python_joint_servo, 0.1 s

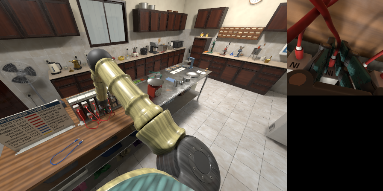R joints 114 11 -6 86 7 -9 -6, 871 -407 75, 32 -7 -95, 23 97 0, 13. Torso joints 824. Base. Head -54 36. Camera 102 -71 845, 48 -65 -59, -80 -59 0
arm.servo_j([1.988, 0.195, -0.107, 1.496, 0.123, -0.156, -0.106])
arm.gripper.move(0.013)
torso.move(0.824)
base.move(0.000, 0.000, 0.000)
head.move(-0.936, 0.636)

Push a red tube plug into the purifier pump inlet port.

arm.gripper.move(0.030)
